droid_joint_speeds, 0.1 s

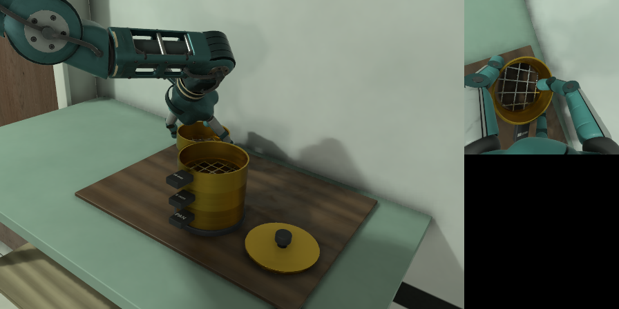R joints 28 45 40 39 -93 6, 664 -161 72, 69 14 -71, 52 -78 35, 82, tips 0 -77 154, 0 0 145, -62 36 156. Torso joints 722. Base. Camera -45 -641 442, 77 45 -46, 53 -85 7

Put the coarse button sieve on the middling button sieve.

[0.14, -0.46, 1.42, 0.12, -0.55, 0.81, 0.55, 0.000, 0.000, 0.000, 0.000, 0.000, 0.000, 0.000, 0.000, 0.000, 0.000, 0.000, 0.000, 0.00]
